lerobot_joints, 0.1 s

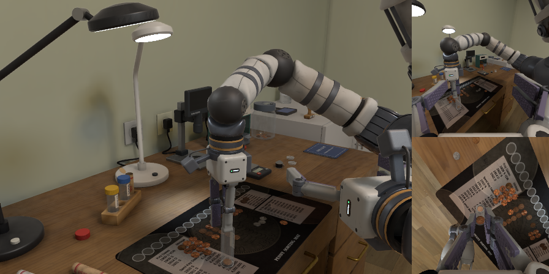R joints 149 26 61 91 121 78 48, 459 -122 106, 0 0 -100, 11 -99 0, 17. L joints 144 67 68 115 7 -51 94, 355 75 278, -12 -99 -7, -99 12 2, 120. Torso joints 359. Camera 641 505 474, -21 -93 -29, -97 22 0
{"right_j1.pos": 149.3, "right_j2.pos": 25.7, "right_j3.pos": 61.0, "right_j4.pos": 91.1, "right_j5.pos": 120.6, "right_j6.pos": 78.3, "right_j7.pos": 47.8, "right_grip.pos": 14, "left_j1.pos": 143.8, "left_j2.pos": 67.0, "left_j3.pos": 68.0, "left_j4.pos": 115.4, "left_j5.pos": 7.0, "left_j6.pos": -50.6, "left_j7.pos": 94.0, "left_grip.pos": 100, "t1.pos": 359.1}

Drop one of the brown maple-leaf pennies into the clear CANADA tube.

{"right_j1.pos": 149.3, "right_j2.pos": 25.6, "right_j3.pos": 60.9, "right_j4.pos": 91.1, "right_j5.pos": 120.6, "right_j6.pos": 78.4, "right_j7.pos": 47.8, "right_grip.pos": 27, "left_j1.pos": 143.8, "left_j2.pos": 66.9, "left_j3.pos": 68.0, "left_j4.pos": 115.4, "left_j5.pos": 7.0, "left_j6.pos": -50.6, "left_j7.pos": 94.0, "left_grip.pos": 100, "t1.pos": 359.1}
